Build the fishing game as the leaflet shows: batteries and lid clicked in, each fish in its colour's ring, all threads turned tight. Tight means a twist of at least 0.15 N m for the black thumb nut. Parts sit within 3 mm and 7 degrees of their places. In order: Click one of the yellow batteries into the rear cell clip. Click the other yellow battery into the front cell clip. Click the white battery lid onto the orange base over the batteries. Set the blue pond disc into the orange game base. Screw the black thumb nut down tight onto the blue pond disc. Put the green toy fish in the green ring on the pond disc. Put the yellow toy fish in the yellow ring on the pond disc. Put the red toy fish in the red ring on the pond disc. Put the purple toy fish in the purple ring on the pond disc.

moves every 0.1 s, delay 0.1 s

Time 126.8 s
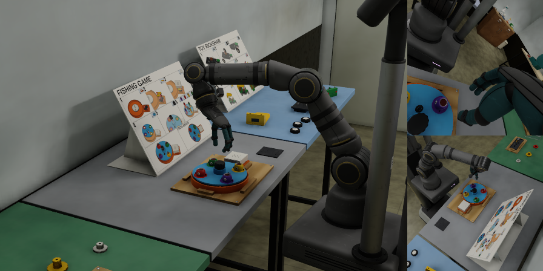C521 R511648626501600500549500413039t513514605i520565605m506566606e570606625

R466483506499538500500
R465492506499538500500
R464497506500538501500
R464501506500539501500
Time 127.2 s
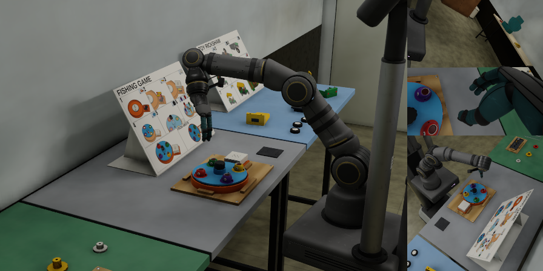C521 R499642628501600500506499400039t513514605i520565605m506566606e566609628

R464504506501539501500
R467507506500537501500
R472512505500531501500
R479514505500523501500
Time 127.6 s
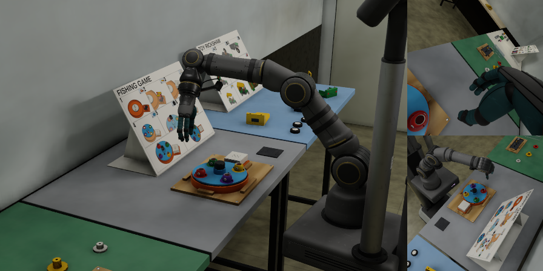C521 R487644630501600500462500407039t513514605i520565605m506566606e565610628

R488511503500513501500
hold
hold
hold
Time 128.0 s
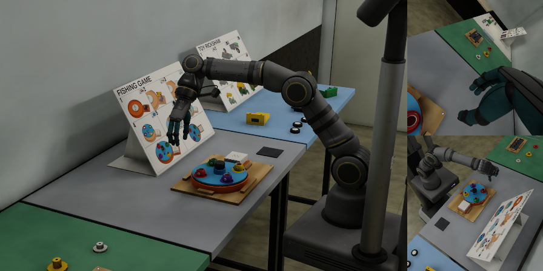C521 R483647631500600500448500415039t513514605i520565605m506566606e566609627

hold
hold
hold
hold
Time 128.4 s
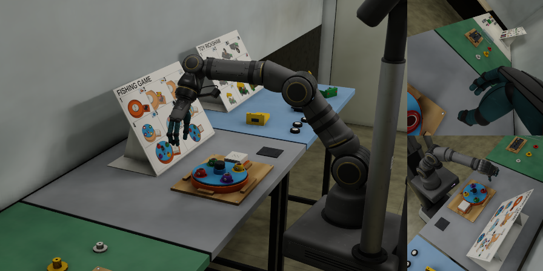C521 R483647631500600500448500415039t513514605i520565605m506566606e566609627

hold
hold
hold
hold
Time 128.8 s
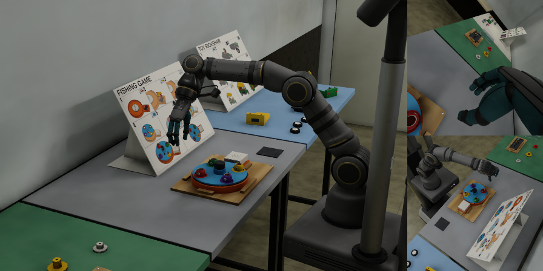C521 R483647631500600500448500415039t513514605i520565605m506566606e566609627

done
